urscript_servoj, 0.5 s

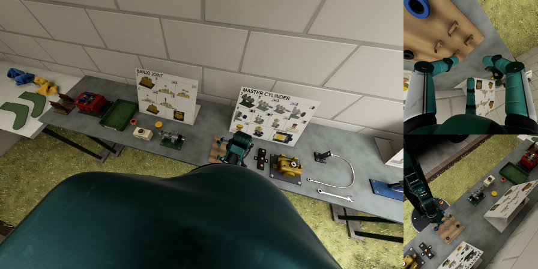R joints 2 2 124 -8 -110 -114, 391 47 110, 2 49 -87, -39 80 45, 54, tips 0 -36 152, 30 18 152, -31 18 153. Torso joints 774. Base. Camera 89 28 801, 44 21 -87, 43 -90 0
servoj([0.0366, 0.0338, 2.1556, -0.1364, -1.9142, -1.9920])
rq_move(162)
set_thumb([0.000, -0.036, 0.152])
set_index([0.030, 0.018, 0.152])
set_middle([-0.031, 0.018, 0.153])
set_torso([0.774])
set_base([0.000, 0.000, 0.0000])

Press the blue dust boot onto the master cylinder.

servoj([-0.0617, 0.0407, 1.9941, -0.6684, -1.8158, -2.0052])
set_middle([-0.031, 0.018, 0.152])
set_base([0.000, 0.000, 0.0001])
